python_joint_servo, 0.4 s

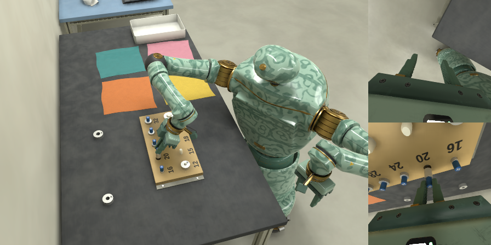R joints 133 44 -104 116 -142 116 -109, 584 -244 82, 39 -32 -87, 64 77 0, 14. L joints 141 65 -92 118 164 -135 87, 460 299 153, -1 1 -100, -34 -94 -1, 57. Torso joints 121. Base. Camera 1147 354 1078, -53 -44 -72, -64 77 0
right.servo_j([2.322, 0.761, -1.816, 2.023, -2.483, 2.032, -1.905])
right.gripper.move(0.014)
left.servo_j([2.453, 1.129, -1.609, 2.060, 2.858, -2.354, 1.513])
left.gripper.move(0.057)
torso.move(0.121)
base.move(0.000, 0.000, 0.000)

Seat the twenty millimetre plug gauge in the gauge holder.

right.servo_j([2.316, 0.765, -1.819, 2.024, -2.488, 2.027, -1.902])
right.gripper.move(0.000)
left.servo_j([2.452, 1.129, -1.609, 2.060, 2.858, -2.353, 1.512])
